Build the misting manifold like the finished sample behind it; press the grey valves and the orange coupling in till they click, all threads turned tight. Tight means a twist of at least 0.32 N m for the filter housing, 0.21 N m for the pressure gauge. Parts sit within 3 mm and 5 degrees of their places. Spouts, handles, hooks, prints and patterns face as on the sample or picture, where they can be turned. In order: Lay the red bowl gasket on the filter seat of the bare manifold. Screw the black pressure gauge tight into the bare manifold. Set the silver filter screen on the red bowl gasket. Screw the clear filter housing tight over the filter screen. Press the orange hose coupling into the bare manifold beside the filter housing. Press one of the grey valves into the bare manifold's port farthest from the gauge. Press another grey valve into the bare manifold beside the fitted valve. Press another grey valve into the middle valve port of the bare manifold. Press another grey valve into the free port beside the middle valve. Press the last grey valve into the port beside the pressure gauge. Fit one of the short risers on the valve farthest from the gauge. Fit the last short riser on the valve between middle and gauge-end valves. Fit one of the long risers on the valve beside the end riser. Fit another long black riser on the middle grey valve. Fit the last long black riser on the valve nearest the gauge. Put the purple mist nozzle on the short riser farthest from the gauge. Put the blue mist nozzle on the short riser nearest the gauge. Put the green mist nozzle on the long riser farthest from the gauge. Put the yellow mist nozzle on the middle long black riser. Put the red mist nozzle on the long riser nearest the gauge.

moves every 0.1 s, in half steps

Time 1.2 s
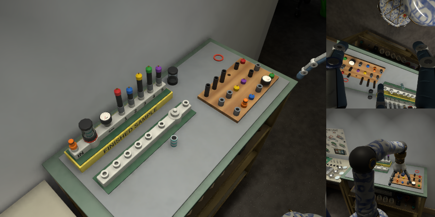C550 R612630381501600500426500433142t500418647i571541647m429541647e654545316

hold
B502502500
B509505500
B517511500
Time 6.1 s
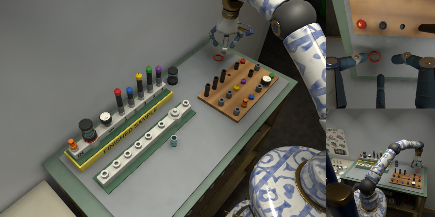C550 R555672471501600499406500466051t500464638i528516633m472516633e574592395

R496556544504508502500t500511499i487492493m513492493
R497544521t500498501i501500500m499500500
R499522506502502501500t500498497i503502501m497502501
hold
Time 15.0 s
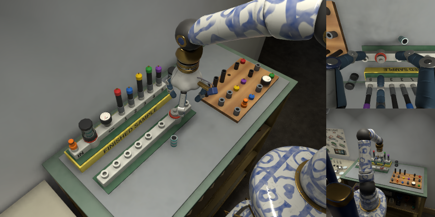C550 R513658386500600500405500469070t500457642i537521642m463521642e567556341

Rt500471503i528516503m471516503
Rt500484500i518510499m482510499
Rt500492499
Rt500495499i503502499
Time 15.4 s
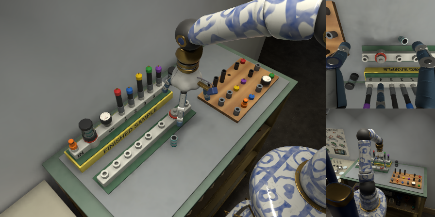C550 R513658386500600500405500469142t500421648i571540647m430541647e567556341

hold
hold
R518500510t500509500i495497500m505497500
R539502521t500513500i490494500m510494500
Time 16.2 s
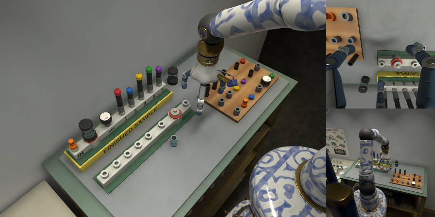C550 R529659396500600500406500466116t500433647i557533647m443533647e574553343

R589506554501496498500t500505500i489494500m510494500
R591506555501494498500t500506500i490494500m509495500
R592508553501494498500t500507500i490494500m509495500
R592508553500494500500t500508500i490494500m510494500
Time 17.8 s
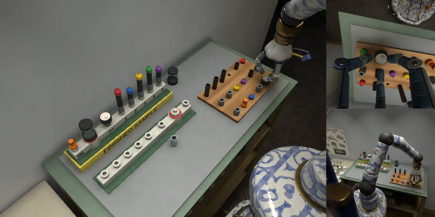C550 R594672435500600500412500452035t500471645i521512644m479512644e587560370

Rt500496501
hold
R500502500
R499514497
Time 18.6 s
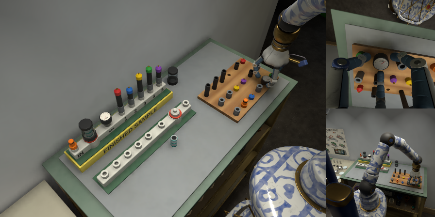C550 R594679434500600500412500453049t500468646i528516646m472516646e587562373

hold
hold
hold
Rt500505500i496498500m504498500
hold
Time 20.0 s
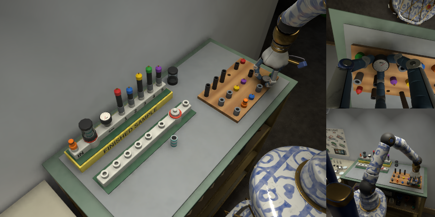C550 R593679434500600500412500453031t500477646i521512646m479512646e587562374

R501476498i474484484
R493456496m527484483
R482440490498498499500i474485484
R461438479498496499500
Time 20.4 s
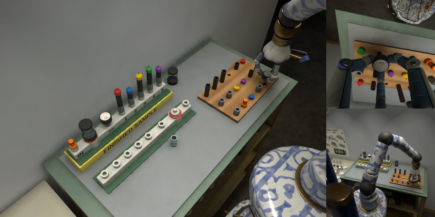C550 R592673434500600501412500452030t500477646i520512646m480512646e587559368

R433450463500496500500
R413468454499494502500
R404484450499494502500e478486458
R403494449500494500500
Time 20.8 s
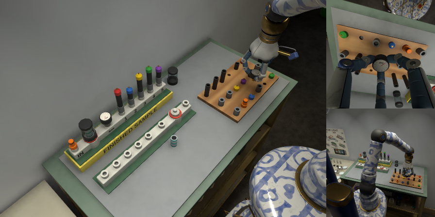C550 R575663424500600501414500449030t500477646i520512646m480512646e584554358

R404496447498494499500
R404496447497494501500
R404498447499494502500
R404498447499494502500
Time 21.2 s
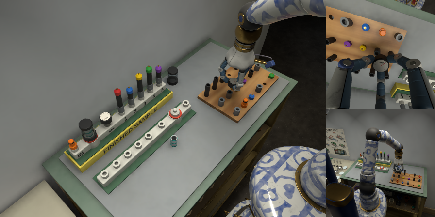C550 R554663412500600500417501445030t500477646i520512646m480512646e580553351

R404496450499494502500
R403496449499494502500
R402496446499494502500
R404496447499494502500e462512481
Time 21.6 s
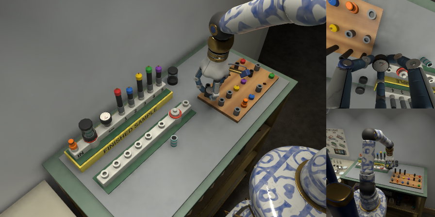C550 R532662401500600500419500441030t500477646i520512646m480512646e574554347

R405496448500494500500m526483483
R401496448500492500500
R403498449499494502500
R405500448499494502500
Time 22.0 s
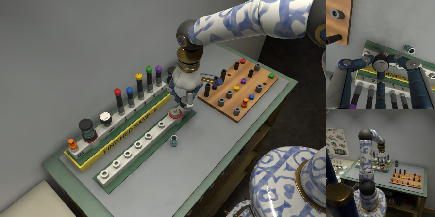C550 R514661391501600500422501437030t500477646i520512646m480512646e565558343

R411502451499494502500
R426510459499496502500
R453520474
R475518486
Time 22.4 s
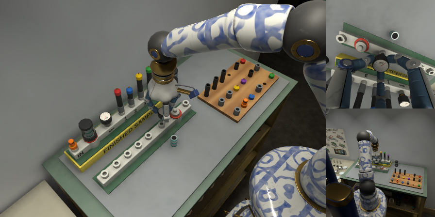C550 R496664380501600500424501435030t500477646i520512646m480512646e556563342

R491508495
hold
R502500501
hold
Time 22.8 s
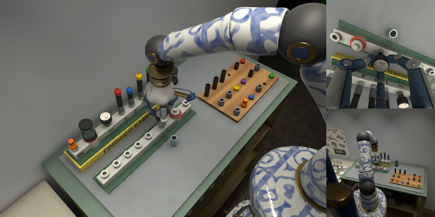C550 R494665380500600500424500435030t500477646i520512646m480512646e555563342

R502500501500498500500
hold
R502502501
R504504502
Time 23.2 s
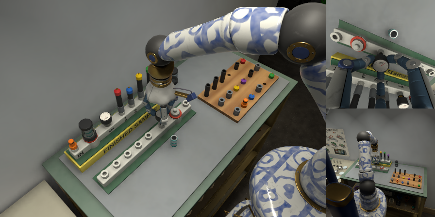C550 R495665380500600500425500434030t500477646i520512646m480512646e555563342

R502510501
R500516500
R500516500
R502512501
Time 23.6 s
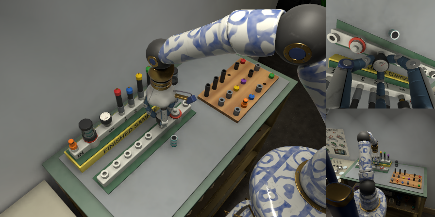C550 R495668380500600500424500434030t500477646i520512646m480512646e554564343

R502510501
R500510500
R500508500
R500506500
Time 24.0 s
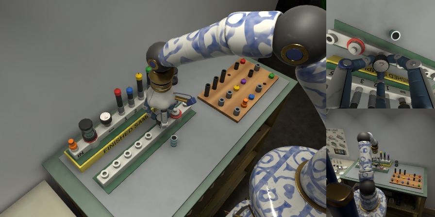C550 R495670380500600500424500434030t500477646i520512646m480512646e554565343

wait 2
R500502500t500511495i486492493m514490493
R502498501t500501500i499500500m501500500
Rt500499500i501500500m499500500
Rt500499500i501500500m499500500
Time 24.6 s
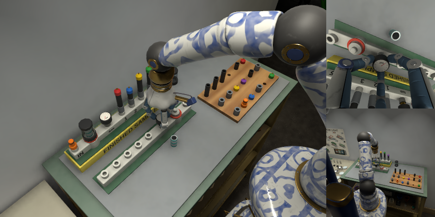C550 R495670380500600500424500434035t500476646i522513646m478514646e554565343

R500500500t500498500i501500500m499500500
R500500500501500503500t500497500i502501500m498501500
R503500499506500515500t500491500i507504500m493504500
R504500500511500526500i508504500
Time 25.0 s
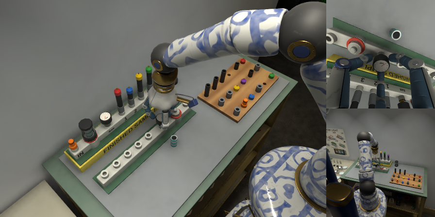C550 R495670380493600503425496434044t500470646i526515646m474515646e556563343

R505498498512500532500i505503500
R505498498513500535500i502501500
R505500498512500536500m499500500
R505500498511500534500
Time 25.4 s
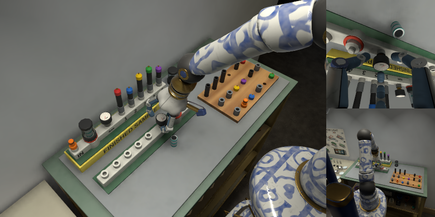C550 R495670380467594511427483433052t500466646i529517646m471517647e566556342

R504500500507500520500
hold
hold
hold
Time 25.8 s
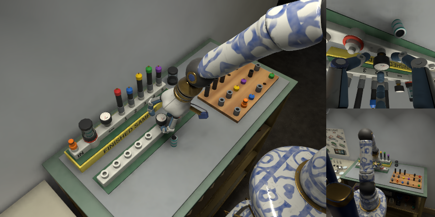C550 R496670380462592513429480433052t500466646i529517646m471517647e569555343

R497498501508464482500t500502500i499499500m502499500e483508498
R496498500516426463500i496498499m504497499
R495500502514410458500t500509498i487492496m513492496
R495500502507410458500t500501500i498499500m502499500
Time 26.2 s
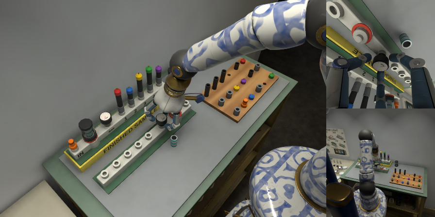C550 R495670380481598506470500404038t500471645i523513645m477513645e565558344

R495498504502408460500t500499501i503501501m497502501
R496500503497414464500i506503502m495504502e462534527
R497500501497446480500t500498501
R498500499498482495500
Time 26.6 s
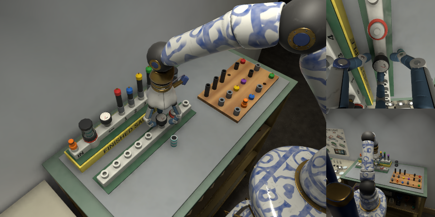C550 R495670380500600500520500402048t500468647i528516646m472516647e557564350

hold
hold
R500500500500500500500t500503500i498499500m503498500
Rt500505500i496498500m505497500
Rt500505500
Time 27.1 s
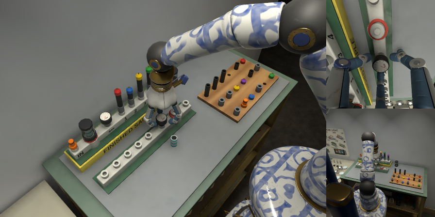C550 R495670380500600500521500402046t500470647i527515646m473515647e557564350

Rt500505500i496498500m505497500
Rt500505500i496498500m505497500
Rt500505500i496498500m501500500
Rt500503500i496498500
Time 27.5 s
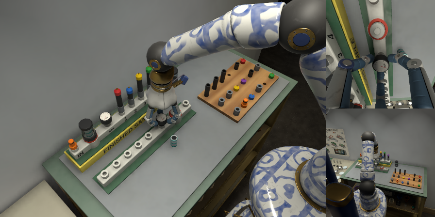C550 R495670380500600500520500402035t500476647i522513647m477513647e557564350

Ri499500500m503498499
Rt500510495i488493494m516491493
Rt500518491i479487488m525485486
Rt500519491i478487488m525485486
R501496498
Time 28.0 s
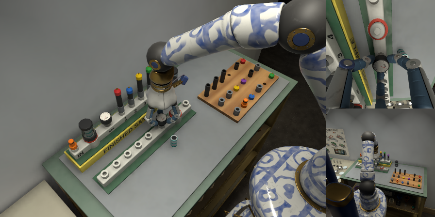C550 R495670380500600500520500402031t500478646i520512646m479512647e557564350

R499494497500494500500m524486487
R499494497500466500500t500519491i477487487m526486486
R501494498500440500500t500522489i474486485m528484483
R500494500500452500500t500524487i473483482m532484480
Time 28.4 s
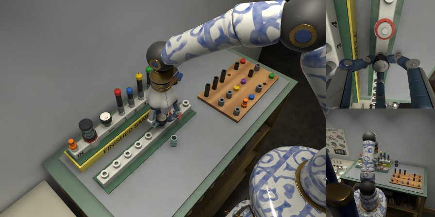C550 R495669380500600500547500412030t500478646i520512646m479512647e558564351

R500498500500488500500t500525487i471483481m532482479
R501500498500542500500t500522489i474485484m530484482
R501500498500580500500t500517492i479488488m524487487
R500500500500560500500t500518491i477487487m525486485
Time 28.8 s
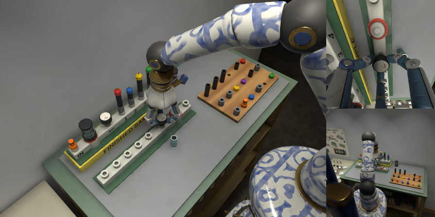C550 R495669380500600500515500401031t500478646i520511646m479512647e558564350

R500502500500522500500t500521490i474486485m528484483
R500506500t500520490i476487486m527485484
R500506500t500517492i479488488m524486487
Rm524487487
R499504497t500520491i476487486m527485485
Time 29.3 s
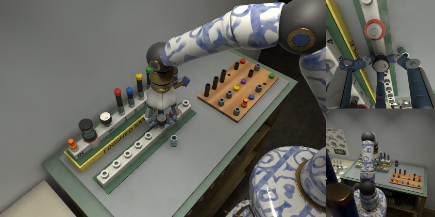C550 R495670380500600500511500401030t500478646i520511646m479512646e557564350

Rt500523489i473485484m529484482
Rt500525487i470484481m532482479
R500502500500506500500
R501502498498544499500
R499502497498586499500e486502476
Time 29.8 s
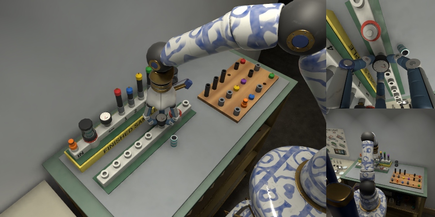C550 R495670380500600500488500401030t500478646i520511646m479512646e557564349

R499504497500606500500
R499504497500608500500
R498502499500610500500
R498502499497610501500
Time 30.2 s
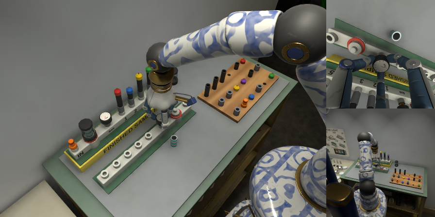C550 R495670380500600500420500441030t500478646i521511646m480512646e554565343

R498504499499610502500e485508473
R498504499500610500500
R498502499500610500500
R498502499497610501500
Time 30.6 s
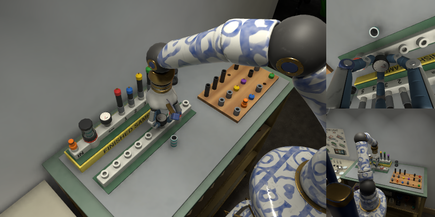C550 R495670380500600500402500518030t500478646i521511646m480512646e551566338

R497502501499610502500i469486481m531481480e480510473
R497502501500610500500
R497504501500610500500
R499504502499608502500
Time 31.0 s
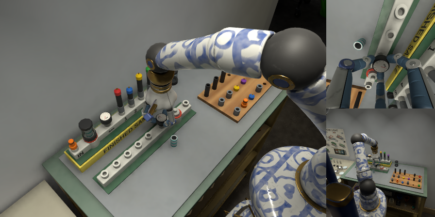C550 R495670380501600500438500578030t500478646i520511646m479512646e547568332

R499502502499610502500
R499502502500610500500e481518469
R499504502500610500500
R500502500499610502500
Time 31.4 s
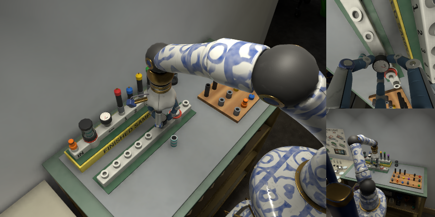C550 R495670380500600500525500597030t500478646i520512646m479512646e544571326

R500502500499610502500
R500504500500610500500e480524471
R500504500500608500500
R502502501500602500500
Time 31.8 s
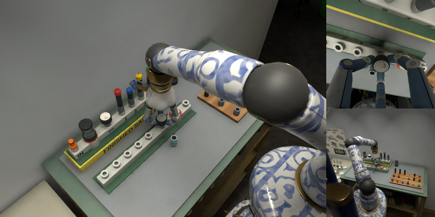C550 R495670380500600500587500548030t500478646i520512646m479512646e540576321

R502502501500564500500
R500502500500524500500
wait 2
R502500501t500519491i476488486m524485486
R502498501t500507498i491496497m509495497
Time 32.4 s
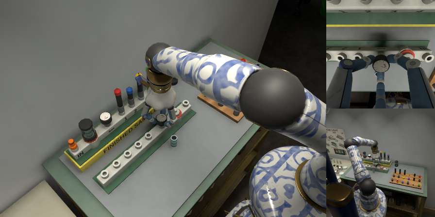C550 R495670380500600500595500531030t500478646i520512646m479512646e539577319

R502496501t500499500i500501500m500500501
Rt500499500i501501500m499501500
Rt500499499i501501499m499501499
R502500501500492500500t500499499i501501499m499501499
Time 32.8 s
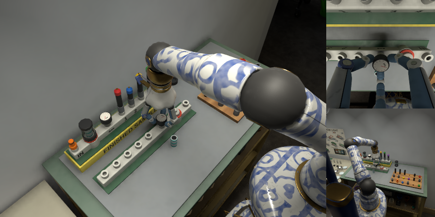C550 R495670380500600500595500531035t500475647i523513646m477513647e539577319

R502500501500454500500t500495500i504503500m496503500
R500498500502414501500t500492500i506503501m495503500e512484516
R500500500502396501500i504502501
R500500500500392500500t500497500
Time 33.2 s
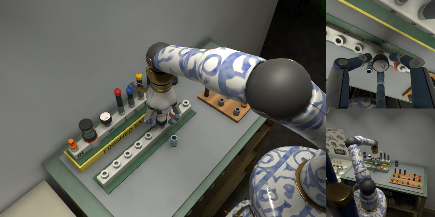C550 R495670380500600500566500575047t500468646i527515646m473516647e542574323

R502500501501392498500
R500500500500392500500
R500500500500392500500e514486524
R502500501500390500500
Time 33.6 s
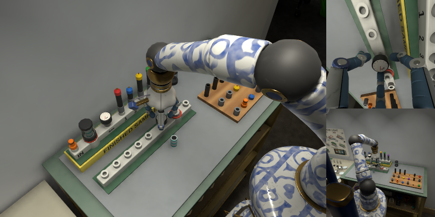C550 R495670380500600500490500599048t500468646i527515647m472516647e545570329

R501500498500392500500
R500500500502392501500
R500500500502392501500
R500498500501392498500e511492522
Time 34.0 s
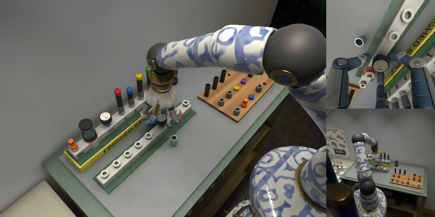C550 R495670380500600500420499561048t500468646i527515647m472516647e549567334

R500498500501390498500
R500500500500390500500
R502500501500392500500
R501498503500392500500
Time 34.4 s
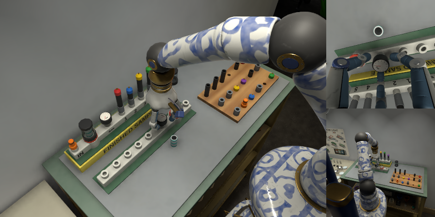C550 R495670380500600500402500482048t500468646i527515647m472516647e552565340

R500500500500392500500e510498519
R500500500500392500500
R500500500503392499500
R502500501503392499500
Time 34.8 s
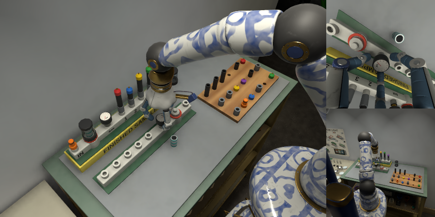C550 R495670380500600500446500416048t500468646i527515647m472516647e554565345

R502500501500392500500
R500498500500398500500
R500498500500438500500
R501500498500478500500
